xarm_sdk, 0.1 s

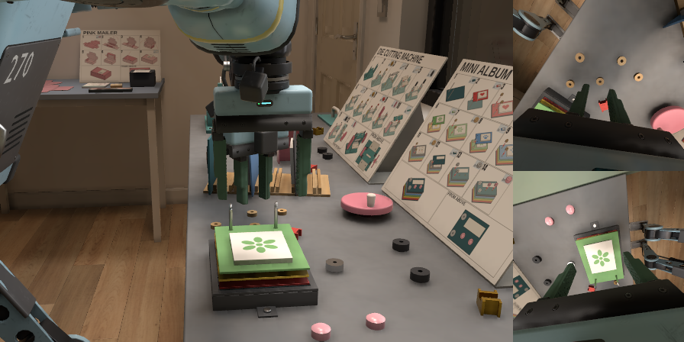R 433 -201 144, 1 -1 -100, -100 -4 -1, 87. L 439 19 63, 0 0 -100, 86 52 0, 34. Base. Camera 373 -842 348, 8 96 -27, 100 -8 0
right.set_servo_cartesian([432.8, -201.4, 144.4, -179.7, -0.4, -87.8])
right.set_gripper_position(670)
left.set_servo_cartesian([438.9, 18.6, 63.3, 179.8, 0.0, 121.1])
left.set_gripper_position(261)
base.move(0.0, 0.0, 0.0)

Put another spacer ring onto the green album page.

right.set_servo_cartesian([433.0, -201.3, 144.5, -179.6, -0.4, -87.9])
left.set_servo_cartesian([439.4, 19.2, 56.4, 179.6, 0.2, 120.9])
